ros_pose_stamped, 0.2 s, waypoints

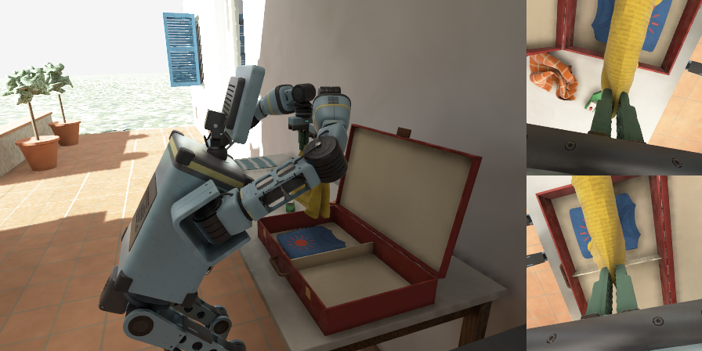R 500 -62 1167, 1 10 -99, 100 1 1, 7. L 496 102 1168, 0 0 -100, -100 -1 0, 8. Base. Camera -55 -1082 1480, 29 91 -31, 95 -31 -3
right_pose: {position: {x: 0.5000, y: -0.0624, z: 1.1673}, orientation: {x: -0.702, y: -0.710, z: -0.040, w: 0.033}}
right_gripper: {position: 0.0067}
left_pose: {position: {x: 0.4955, y: 0.1023, z: 1.1679}, orientation: {x: 0.711, y: -0.703, z: 0.002, w: 0.001}}
left_gripper: {position: 0.0076}
base: {forward: 0.0000, left: 0.0000, turn_left: 0.000}

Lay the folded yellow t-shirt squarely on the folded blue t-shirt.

right_pose: {position: {x: 0.5000, y: -0.0622, z: 1.1672}, orientation: {x: -0.702, y: -0.710, z: -0.040, w: 0.033}}
right_gripper: {position: 0.0066}
left_pose: {position: {x: 0.4956, y: 0.1028, z: 1.1680}, orientation: {x: 0.712, y: -0.702, z: 0.002, w: 0.001}}
left_gripper: {position: 0.0000}
base: {forward: -0.0016, left: -0.0144, turn_left: 0.000}
